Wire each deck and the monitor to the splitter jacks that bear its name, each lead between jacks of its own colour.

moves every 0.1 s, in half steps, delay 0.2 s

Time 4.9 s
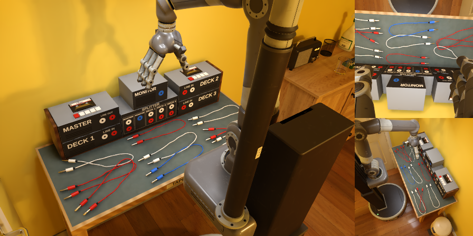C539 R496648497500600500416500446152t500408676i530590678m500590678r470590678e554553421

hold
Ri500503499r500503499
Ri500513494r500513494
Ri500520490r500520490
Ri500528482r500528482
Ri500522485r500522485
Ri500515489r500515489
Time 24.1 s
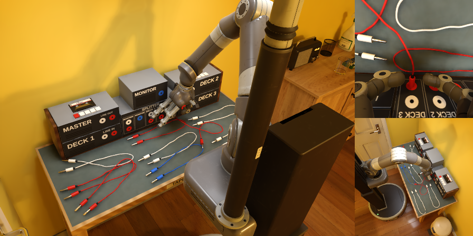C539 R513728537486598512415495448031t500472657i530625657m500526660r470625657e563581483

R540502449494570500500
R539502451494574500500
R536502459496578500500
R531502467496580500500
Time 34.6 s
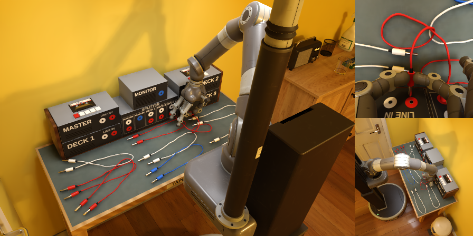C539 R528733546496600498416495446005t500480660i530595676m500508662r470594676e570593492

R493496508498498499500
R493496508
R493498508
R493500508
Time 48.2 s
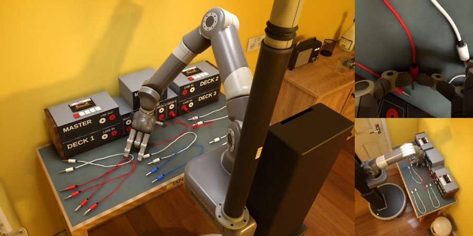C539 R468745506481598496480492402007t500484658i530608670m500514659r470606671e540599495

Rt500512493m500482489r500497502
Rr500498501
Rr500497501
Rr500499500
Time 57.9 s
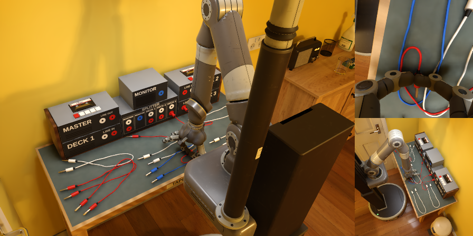C539 R524744489494600505426492567000t500489659i530621660m500509656r470623659e536577474

Ri500493505
R500500500t500501498i500496503m500504503r500503497
R500490500t500495499i500503498m500508504r500505496
R497482503t500489499i500510492m500511503
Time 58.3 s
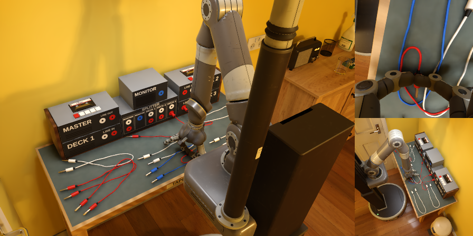C539 R524744489494600505426492567000t500489659i530614666m500509657r470614666e536577474

R493478506t500488500i500510492
R496482505i500507494r500505496
R497488501r500505496
R497492501r500505496
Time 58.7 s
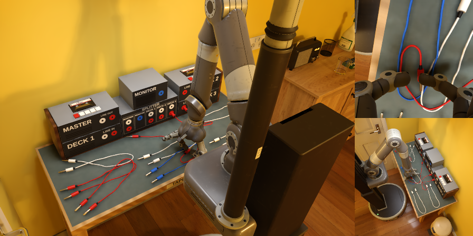C539 R523740490494600505426493567018t500479658i530623658m500520660r470618663e538574471

Rr500505496
hold
hold
R500502500500498500500r500502498
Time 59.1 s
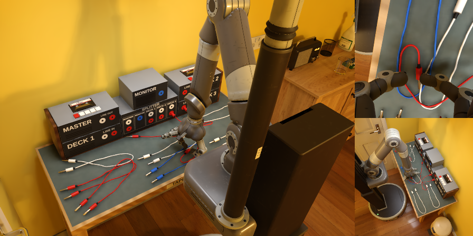C539 R523739490494600505426493567020t500477658i530625657m500520660r470623659e539573470

R491504507500492500500
R483508515500488500500
R487520512500490500500r500503497
R493528506500494500500
R497526501
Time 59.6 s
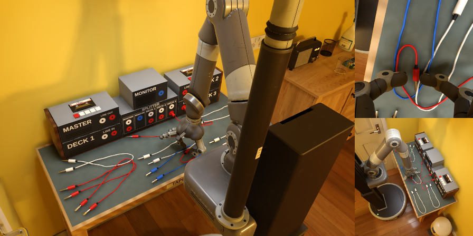C539 R521740492494600504422493562020t500477658i530625657m500520660r470623659e537576473

R500516500
R500508500
hold
hold
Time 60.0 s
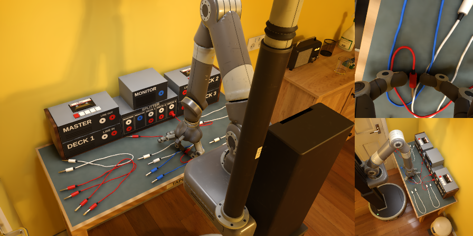C539 R520745492494600504421493561020t500477658i530625657m500520660r470622659e535579476

hold
Rt500504500m500496500r500502498
Rt500505500
Rt500505500m500495500
Rt500504500m500495500
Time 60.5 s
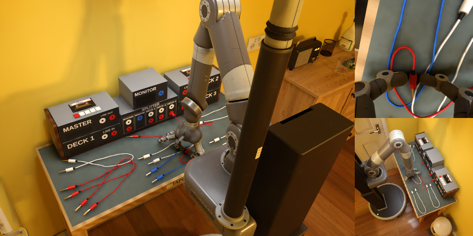C539 R520745492494600504421493561018t500478658i530625657m500519660r470622659e535579476

Rt500503500m500495500
Rt500503500m500495500
Rt500501500m500499500
Rt500502498i500498502m500496497r500502498
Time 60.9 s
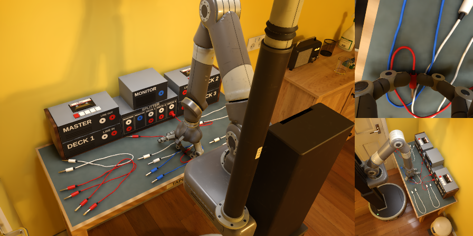C539 R520745492494600504421493561008t500482658i530625657m500514660r470621660e535579476

Ri500496504m500496497r500501499
R500498500t500503498m500494497r500500499
R500494500m500495498r500500499
Rm500494498r500501499
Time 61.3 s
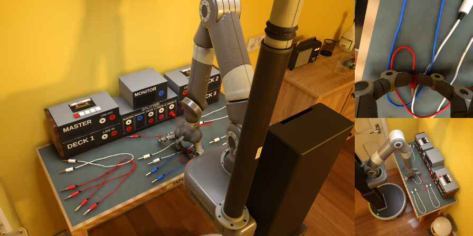C539 R520745492494600504421493561007t500483657i530622659m500513659r470620661e535579476

Rt500504498i500499501r500502498
Rt500505498i500498501m500493497r500503498
Rm500492496
Rt500506497i500498501m500491495r500503498
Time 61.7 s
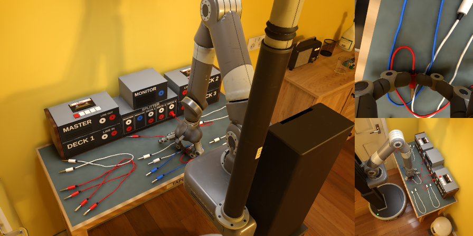C539 R520745492494600504421493560006t500483658i530621661m500512660r470616664e535578475

Ri500495504m500490495
hold
Rt500507496i500494504m500488494r500499500
hold
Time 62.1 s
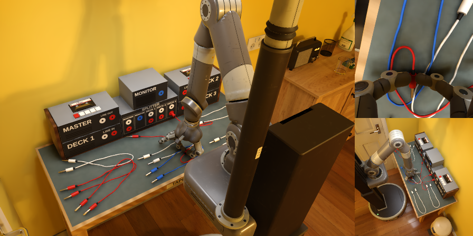C539 R520745492494600504421493561006t500483658i530617664m500512660r470618663e535578475

Rt500509496i500497502m500487493r500497502
Rt500509495i500498501m500486492r500493505
hold
Rt500510494i500497502m500484490r500494504
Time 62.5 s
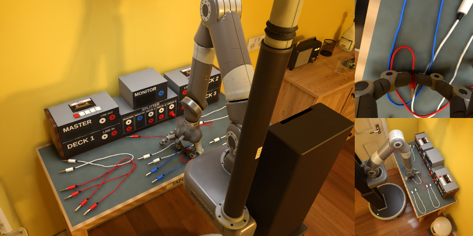C539 R520745492494600504421493561006t500483658i530611667m500512660r470616664e535578475

hold
R500496500t500511494i500498502m500483490r500497502
R500492500i500498501m500482489
R500484500t500512493i500498501m500481488r500497502
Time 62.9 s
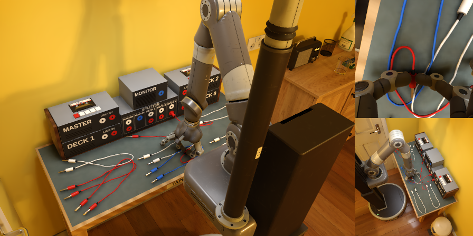C539 R520745492494600504421493561006t500483658i530609669m500512660r470609668e535578475

R500474500500498500500i500497501
R498462506500494500500
R495456513498486499500t500513492i500498501m500479487r500497501
R487464527499472497500
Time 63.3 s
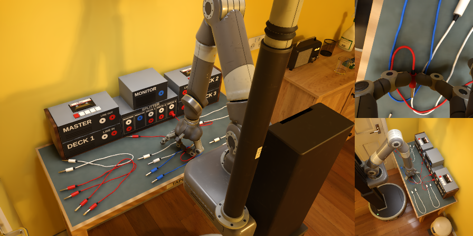C539 R520740492494600504420493560006t500483658i530606670m500512660r470607670e539574471

R479476541499460497500t500514492i500498502m500478486r500497501
R471482549499450497500e523508518
R471484555499444497500t500515490i500497502m500477484r500498501e521514524
R470486557499442497500
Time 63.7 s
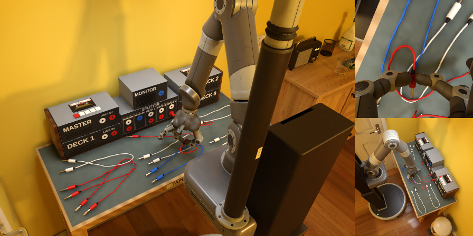C539 R517733499495600502408495538006t500483658i530604671m500512661r470603672e546572471

R468486556499442497500t500516490i500497501m500475483r500498502
R468488556501442498500
R468492556502440496500t500517489i500498501m500474482r500497502
R468500556502440496500
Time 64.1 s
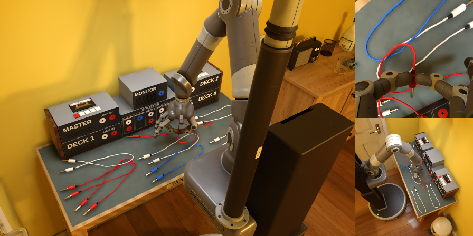C539 R510729512497600499400497494006t500483659i530601673m500512661r470602673e550577477

R469506554501444498500i500498501m500473481r500497501
R475518546503460499500
R482526534503476499500t500518488i500497501m500472479r500498501
R486526523
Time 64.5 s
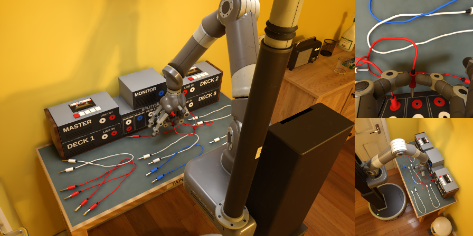C539 R503730524500600499412499453006t500483659i530599674m500512661r470598675e550584485

R490520513502498501500t500519487i500497501m500471478r500497501
R496510505
R499502502
hold
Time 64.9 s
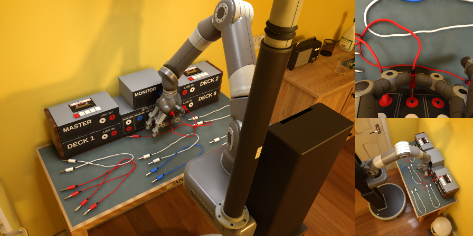C539 R500735528500600500416500446006t500483659i530596675m500512661r470596676e548589489

hold
R499500502
R497498507498498499500
R494498508496498498500
R494498508
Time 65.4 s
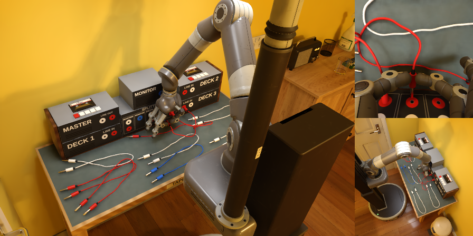C539 R500735529500600500416500446006t500483659i530595675m500512661r470595676e548589489

R494498510
R494498510
R494500508506500502500
R495502507510500506500
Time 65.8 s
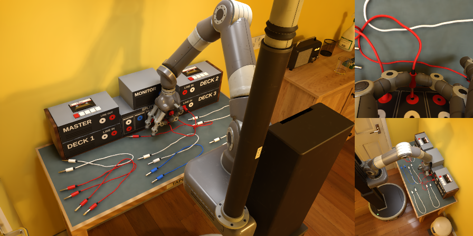C539 R499735531501600498416500446006t500483659i530595675m500512661r470595676e547591490

R495500507514500508500
R496498509514500508500
R496498509
R496498509
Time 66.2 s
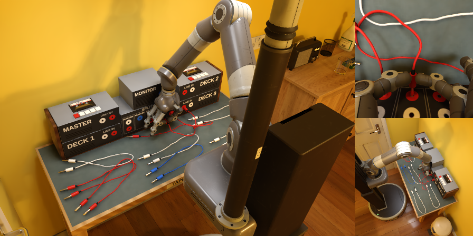C539 R498735533496600506416500446006t500484659i530595675m500512661r470595676e547588488

R496498509501496503500
R494496508501492503500
R494496508502494501500
hold
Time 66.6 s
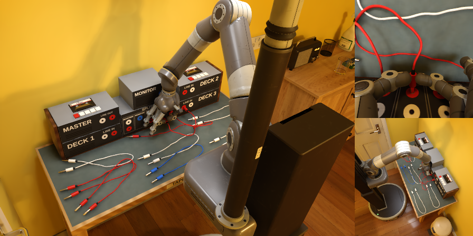C539 R497735534495600508417500444006t500484659i530595675m500512661r470595676e548589489

hold
hold
hold
hold
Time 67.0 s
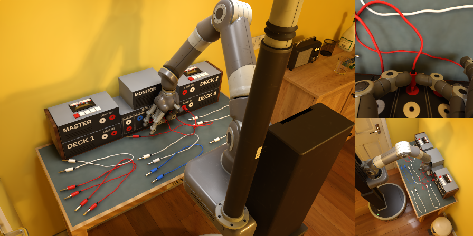C539 R497735535494600508418500443006t500483659i530595675m500512661r470595676e547589489

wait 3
Rt500513492m500480487
R500498500501498503500t500503498m500495497
R500498500505496504500t500499500m500501500
R499498502505496504500t500497500m500503500
R499498502507496505500t500496500m500504500
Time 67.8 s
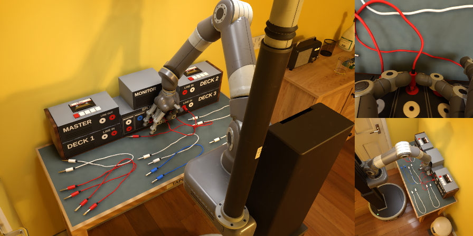C539 R496735535493599510419500441006t500483659i530595675m500513661r470595676e548588489

R500498500507496505500t500494500i500504498m500506500r500504498
R506498492i500516492m500505500r500517491
R511500485502498501500t500498499i500520489r500521489
R511502483i500516490m500502499r500517490
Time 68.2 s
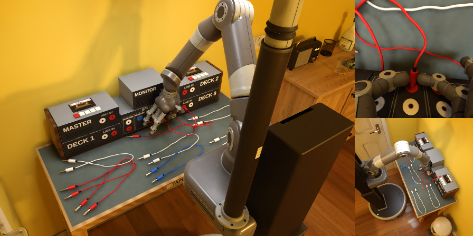C539 R497734534490599513421500439016t500478659i530600673m500518661r470599674e548587487

R511500483i500515489r500514489
Ri500511492r500506495
R502500496r500511490
Ri500503497
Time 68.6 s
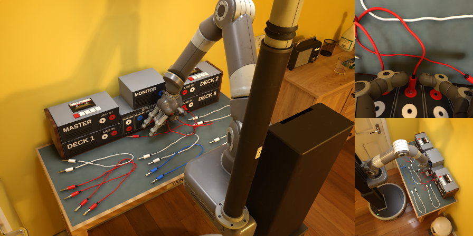C539 R499734531489598514421500439019t500478658i530621660m500520660r470616664e548585485

Ri500501499r500508493
Rt500504500m500496500r500505495
Rt500505500m500495500r500504496
hold
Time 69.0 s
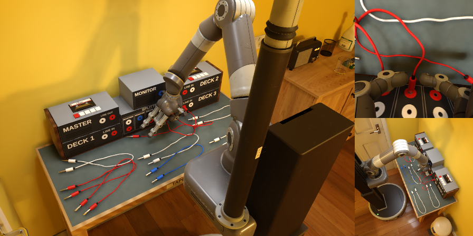C539 R499735531489598514421500439018t500478658i530622660m500519660r470623659e548585485

Rt500504500m500495500
Rt500503500m500495500
Rt500503500m500495500
Rt500504500m500495500
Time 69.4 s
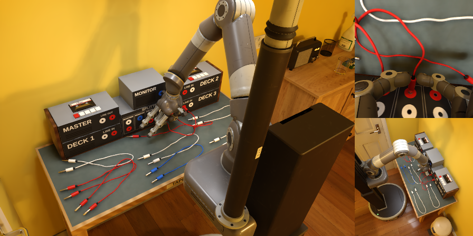C539 R499735531489598514421500439007t500483658i530623659m500513660r470624657e548585485

Rt500504500m500495500
Rt500504500
Rt500505500
Rt500500499
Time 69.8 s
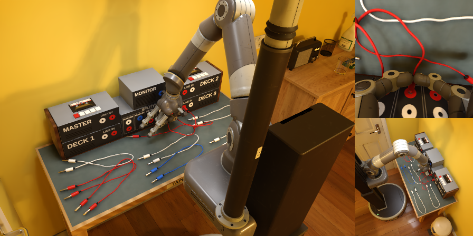C539 R499735531489598514421500439000t500487658i530623659m500508660r470624657e548585485

Rt500501498i500499500m500496498r500497503
R499500502t500502498i500498502m500494497r500495505
Rt500505497i500495504m500492495r500493506
Rt500506497i500494505m500491495r500492506
Ri500493505r500492506
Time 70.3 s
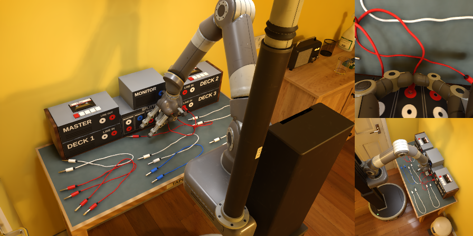C539 R499735531489598514421500439000t500487658i530619662m500507660r470622659e548585485

R499500502i500494504r500492506
R495500507i500495503r500492505
R493500512t500503498i500492505m500494497r500492505
R488498519t500500499m500498499r500492505
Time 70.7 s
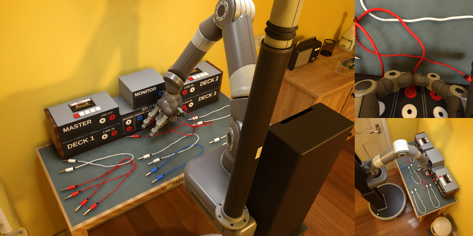C539 R498735532489598514421500439000t500488657i530611668m500506659r470612667e548585486

R484496524t500501499i500498501m500497498r500495503
R480494527t500504498m500493496
R479496530t500505498i500499500m500492496r500497501
R484498524i500496502r500496502
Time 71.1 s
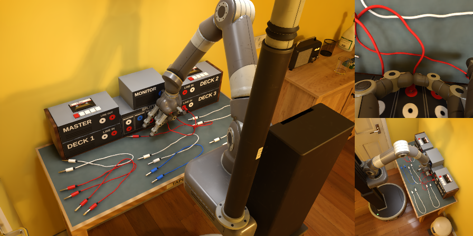C539 R498735533490599513421500439000t500488657i530605672m500507659r470604672e548587487

Ri500494503r500495503
R490496513i500494503r500494503
R494498510i500494503
R496498505i500495502
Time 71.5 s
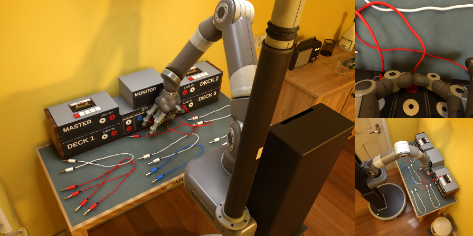C539 R496735535490599513420500439000t500488657i530601673m500506659r470599674e548587488

R497498501i500496502
Rr500499500
Rt500505498
R499500502
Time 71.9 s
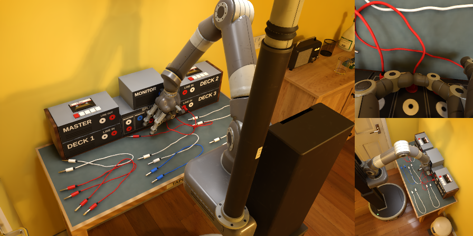C539 R496734535489599514421500439000t500488657i530596676m500506659r470595676e548587487

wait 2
R500500500t500500499i500508496m500499498r500508496
R501500498t500490502i500517491m500510500r500517491
R502500496t500484501i500528482m500518500r500523486
R504498495t500485502m500518501
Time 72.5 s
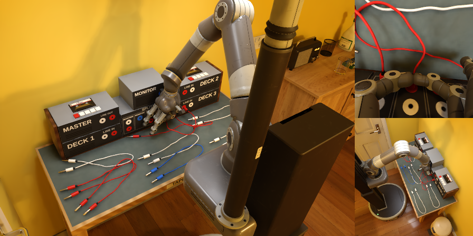C539 R496734535489598514421500439000t500487657i530602673m500508659r470601673e548586487

R505488493t500490500i500512491r500514490
R509476493i500505495r500509493
R522468494498492499500r500506495
R538470498496482498500i500503497
